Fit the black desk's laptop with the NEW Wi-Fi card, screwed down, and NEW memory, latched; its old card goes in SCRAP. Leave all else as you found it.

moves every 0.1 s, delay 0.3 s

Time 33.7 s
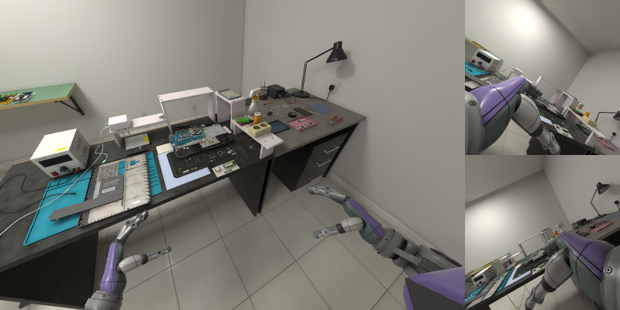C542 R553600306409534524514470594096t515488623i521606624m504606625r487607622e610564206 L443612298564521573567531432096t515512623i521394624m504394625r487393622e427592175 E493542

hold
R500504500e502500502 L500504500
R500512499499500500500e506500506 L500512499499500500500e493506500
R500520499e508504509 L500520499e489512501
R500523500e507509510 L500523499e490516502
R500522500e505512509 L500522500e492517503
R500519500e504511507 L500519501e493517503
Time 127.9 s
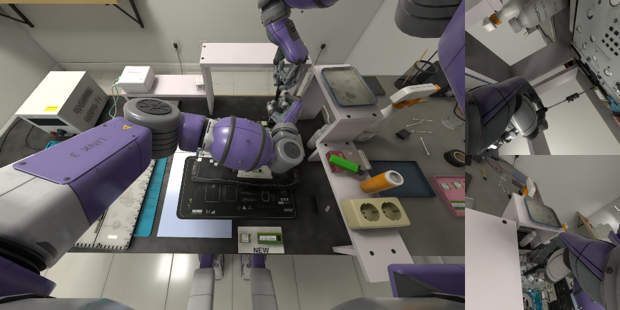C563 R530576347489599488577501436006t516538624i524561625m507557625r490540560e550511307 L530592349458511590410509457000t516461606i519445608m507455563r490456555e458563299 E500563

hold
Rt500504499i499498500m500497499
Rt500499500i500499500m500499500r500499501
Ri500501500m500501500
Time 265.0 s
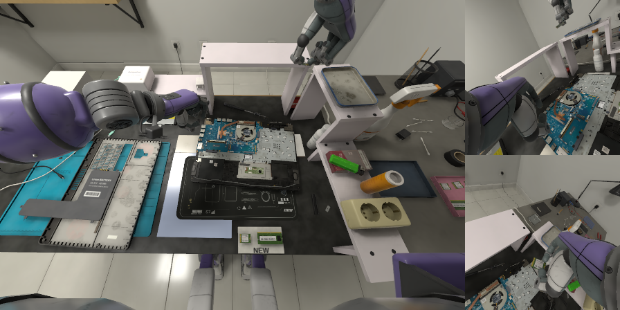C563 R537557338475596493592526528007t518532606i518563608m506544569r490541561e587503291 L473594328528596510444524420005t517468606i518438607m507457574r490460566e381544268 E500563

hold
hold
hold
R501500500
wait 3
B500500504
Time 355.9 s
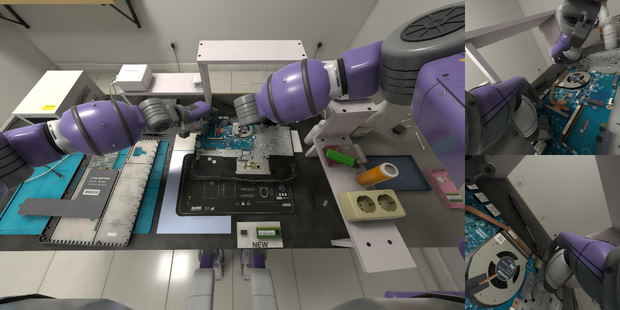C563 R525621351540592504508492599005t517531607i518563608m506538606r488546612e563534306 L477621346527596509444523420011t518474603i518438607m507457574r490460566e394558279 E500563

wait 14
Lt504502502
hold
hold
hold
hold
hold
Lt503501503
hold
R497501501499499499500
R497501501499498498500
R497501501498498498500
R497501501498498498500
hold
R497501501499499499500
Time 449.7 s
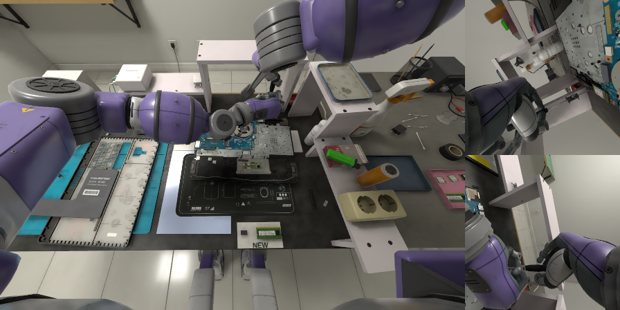C563 R525575350551581530450500586021t514529624i524565625m506565625r490540565e575500297 L528592353530515594405505530000t517464606i519446609m506456567r490458559e424553300 E500563

R505500500500465500500t501500500 Lt503485492i503515489m500499498r500499499
R502499502500482501500
R501501502499490501500
R501501501499492500500
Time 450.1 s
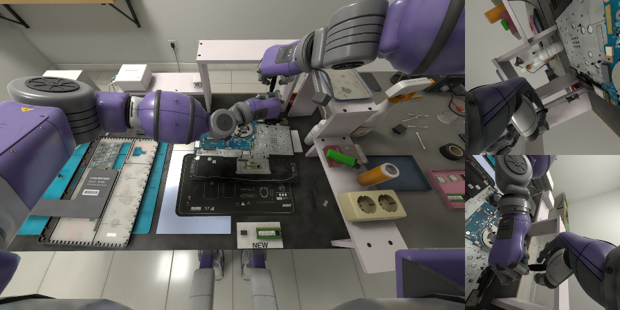C563 R526575350520581555405501532021t514529624i524565625m506565625r490540566e598506283 L528591353530515594405505530000t517464606i519446609m506456564r490457557e423553300 E500563

R501501500499492500500
R501501500500492500500
R503500501500493500500e493487500
R503500501500493500500e501500499
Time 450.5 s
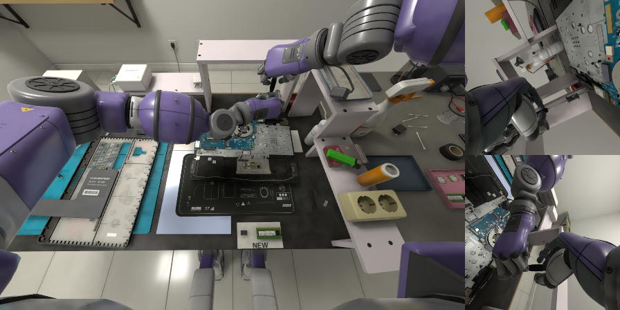C563 R526575350510581557401501515021t515529624i524565625m506565625r490540566e598501280 L528591353530515594405505530000t517464606i520446609m506455563r490456556e424553300 E500563

R500500501500492500500
R500501500500491500500 Li503516488
R501500500500491500500 Lt504481489i504518486
R502500500500491499500 Lt504478486i504521483
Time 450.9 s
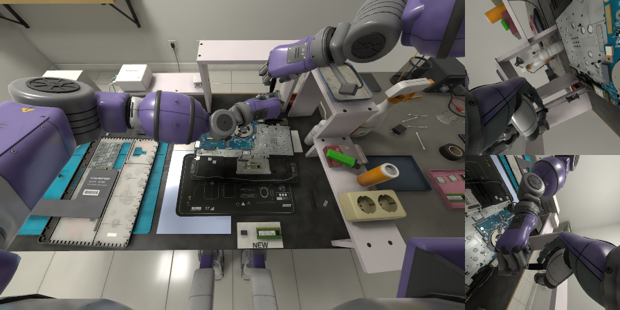C563 R527575350503581558400501504021t515529624i524565625m506565625r490540566e596496280 L528591353530515594405505530000t517464606i520446609m506455563r490456556e424553300 E500563

R502501501500487499500 Lt505479486i505520483
R503501501499479499500 Lt504483490i504517487m500499499r500500499
R504501501499472500500 Lt503486492i503515489
R503500502500468500500e491522514
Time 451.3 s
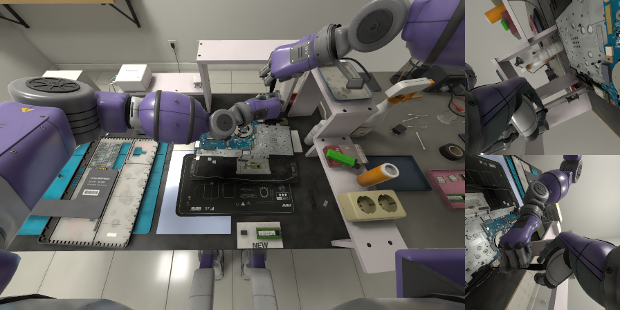C563 R527575350495581558401502490021t515529624i524565625m506565625r490540566e602508279 L528592353530515594405505530000t517464606i519446609m506455562r490456556e424553300 E500563

R503500503500459500500 Lm500501501
R502499504500452500500 Lt504484491i504516488
R502500505500451500500 Lt503486492i503515489
R501500506500452499500
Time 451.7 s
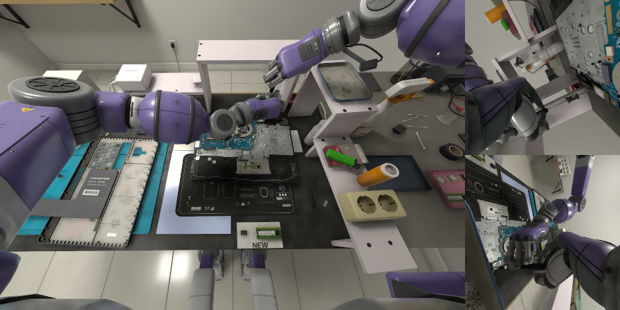C563 R527575351472582549415502448021t515529624i524565625m506565625r490540566e602520281 L528591353530515594405505529000t517464606i519446609m506454562r490457555e424553300 E500563

R500501504500460498500 Lt504486492r500500501
R499501503500472498500
R500500502500484498500
R500500501500494498500
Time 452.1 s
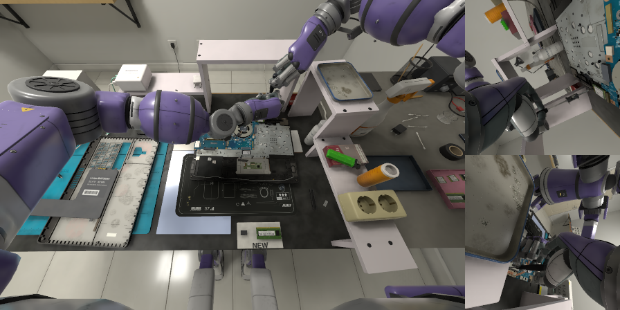C563 R527575351445581518469501405021t515529624i524565625m506565625r490540566e584527297 L528591352530515594405505529000t517464606i519446609m506455563r490457555e424553300 E500563

hold
hold
hold
Rt500501500i500498500m500498500
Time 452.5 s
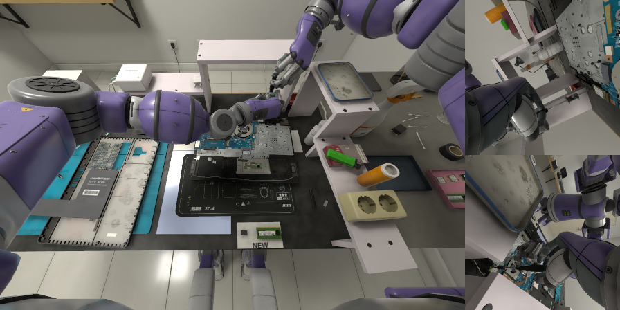C563 R527575351443582507489501401021t515529624i524565625m506565625r490540566e570528304 L528591353530515594405505530000t517464606i519446609m506455563r490456556e424553300 E500563

R499500501t500504500i500496500m500496500
hold
Ri500496500m500501500
Rt500503500i500496500
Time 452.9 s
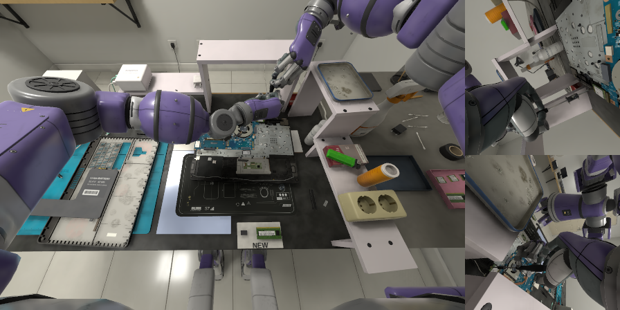C563 R527575351444582507489501401020t515529624i524565625m506564625r490540566e570528304 L528591353530515594405505530000t517464606i519446609m506455563r490456556e424553300 E500563

Ri500498500
Rt500503500i499501500
Rt500499500i499499500
Rt500504499i499496499m500497499r500500499
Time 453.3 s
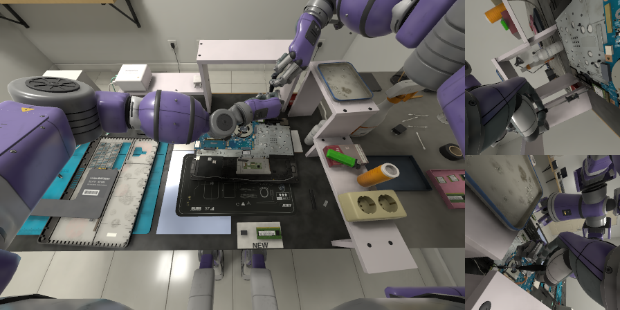C563 R527575351444582507489501401014t515533624i524561625m506564625r490540566e570528304 L528591353530515594405505529000t517464606i519446609m506455563r490456556e424553300 E500563

Rt501510497i499492498m500494498r500500497
Rt502517494i498489497m500491497 Lt504483490i504517486
Rt501512496i499492497m500494498r500500497 Lt505478486i505521482
Rt501512496i499491497m500494498r500500497 Lt505476484i506523480
Lt506473481i507524477
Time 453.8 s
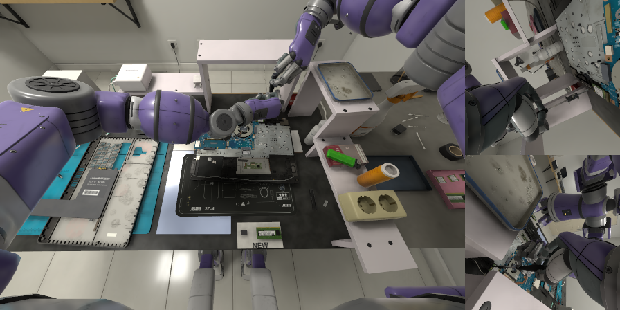C563 R527575351444583507489501401010t515537624i524560625m506563625r490540565e570528304 L528591353530515594405505530000t517464606i519446609m506455563r490456556e424553300 E500563

Rt501513495i498493498m499493497r500500497 Lt506471478i507526474
hold
Rr500501497
hold
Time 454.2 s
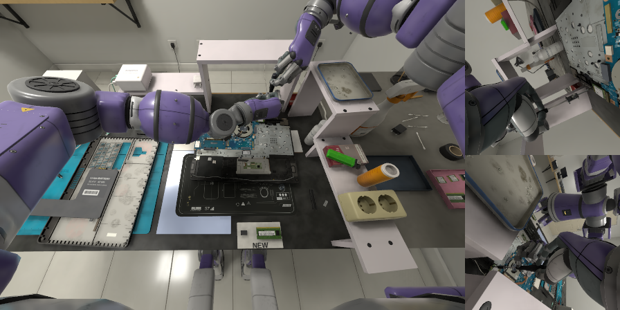C563 R527575351444583507489501401007t515538623i524557625m507562625r490540561e570528304 L528591353530515594405505530000t517464607i519446609m506455563r490456556e424553300 E500563

Rt501510497i499495498m500494498
Rt500503499i500498499m500498499r500499501
Rt500499500i500501500m500501500
Rt500499500
Rt500498500i500502500m500502500
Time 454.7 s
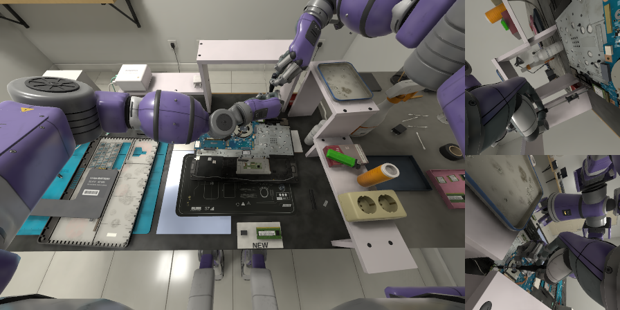C563 R527575351444583507489501401007t515538623i524557625m506562625r490541557e570528304 L528591353530515594405505530000t517464607i519446609m506455563r490456556e424553300 E500563

Rt500498500i500503500m500502500
Rt500497500i500503500m500503500
Rt500498500i499503500
Rm500500499
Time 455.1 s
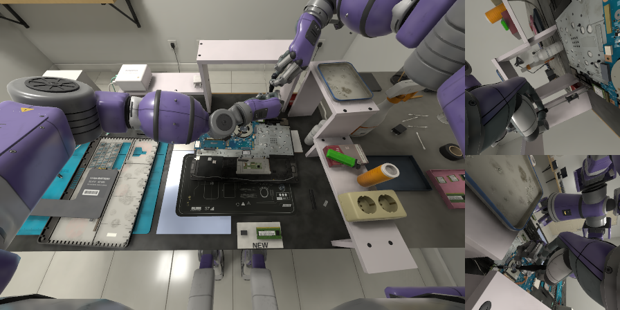C563 R527575351444583507489501401011t515536624i524559625m506564625r490540559e570527304 L528591353530515594405505530000t517463607i519446609m506455563r490456556e424553300 E500563

Rm500498500
Rm500497500
R499501500 Lt506475482i507524477m500499499r500500499
R498502501 Lt505479486i505521481m500499498r500499498
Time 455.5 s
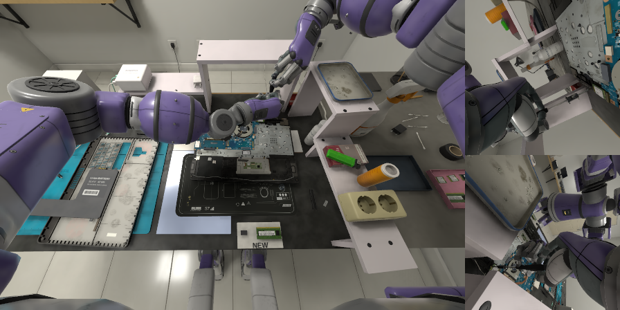C563 R527575351444582507489501401016t515533623i523563625m506566625r490540559e570527304 L528591352530515594405505530000t517463607i519446609m506455563r490456556e424553300 E500563

R498501501 Lt504483489i504518485
Ri501499500 Lt504483490i504517486
Lt505480488i505520484m500500501
Li505519484r500500501
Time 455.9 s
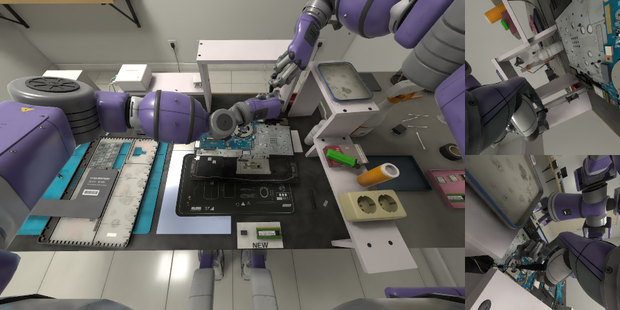C563 R526576352444582507489501401015t515533623i523563625m506564625r490540559e569528304 L528591353530515594405505530000t517464607i519446609m506454561r490456555e424553300 E500563

Ri500498500 Lt504484491i504516487
Lt505481489i505518485
Rt500500501i499500500m501498500r500500508 Lt505477485i506521481r500501500
Rt500502501m501496501 Lt505475482i506523478
Lt506472480i507525476
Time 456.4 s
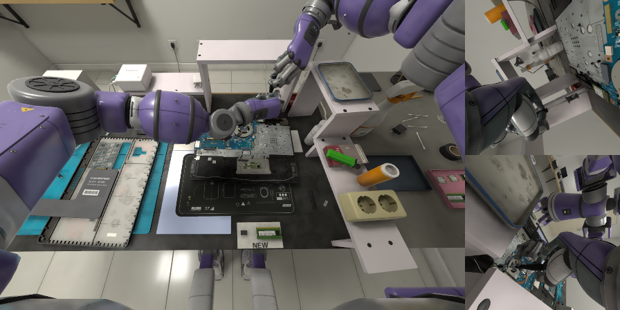C563 R526575352444582507489501401015t515533623i524563625m506564625r490540559e569528304 L528591353530515594405505530000t517464607i519446609m506454562r490456555e424553300 E500563

Rt501500500i500499500m500500499 Lt506471479i507526474
Rt501505498i500496499m500498498r500500499 Lm500501501
Rt501512496i499492498m499495497r500500497
Rt502519492i498489496m499491496
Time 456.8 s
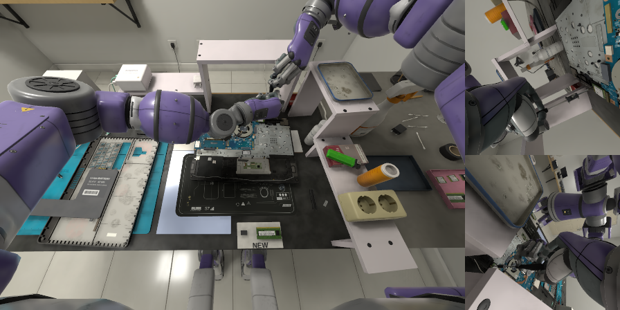C563 R526575352444583507489501401012t515535624i523564625m507561626r490540566e569528304 L528591353530515594405505530000t517464607i519446609m506454562r490457555e424553300 E500563

Rt502518493i498489496r500500497
Ri499488496m500493497r500500497
Rr500500497
Rr500500497
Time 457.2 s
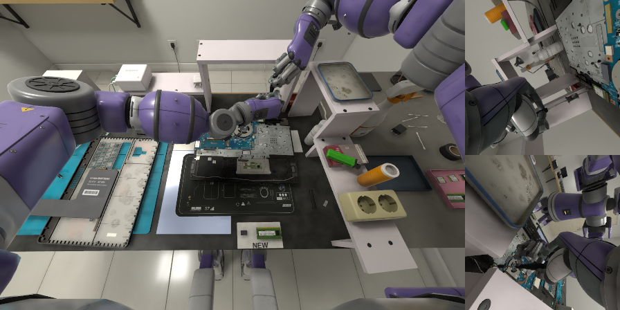C563 R526576352444583507489501401006t516539623i523562625m506559624r490540564e569528304 L528591353530515594405505530000t517463607i519446609m506455563r490457555e424553300 E500563

Rr500501497
hold
Ri497488496r500501498
hold
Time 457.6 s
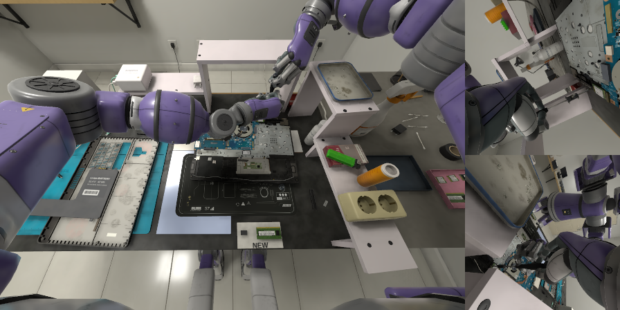C563 R526575352444583507489501401006t516539623i525562625m506558624r490540560e569528304 L528591353530515594405505530000t517463607i519446609m506455563r490457555e424553300 E500563

Rr500501498
hold
Lt505478485i505522481
R500502500 Lt502492496i502509495
R500503500 Lt500501500i500499500
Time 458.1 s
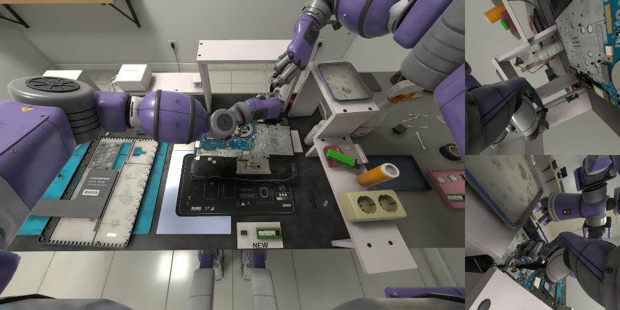C563 R526575352444583507489501401006t516539623i524562625m506558624r490542557e569528304 L528591353530515594405505529000t517463607i519446609m506455563r490457555e424553300 E500563

R501503500
R500504500500502500500 Lt500502500i499497500
R500504499500510500500 Lt500503500i499497500
R501504498500520500500 Lt500506501i499493499m500500502r500501502
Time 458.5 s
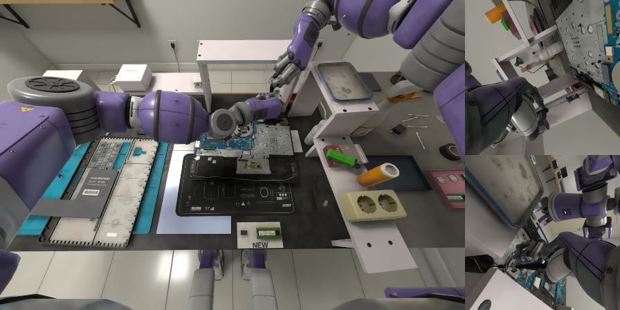C563 R526576352444582507489501401006t515539623i523562625m506558624r490542556e569528304 L528591352530515594405505530000t517464607i520445609m506455563r490457555e424553301 E500563

R501504497501533500500e553499473 L501498501t500508501i498493499m500501506r500501505
R500504496501543500500e560497463 L500496500t500503499i499495499r500501505
R500504495500546501500e554496460 L500497500m500500506r500501505
R499503495500546502500e543494463 Lm500500506r500501505
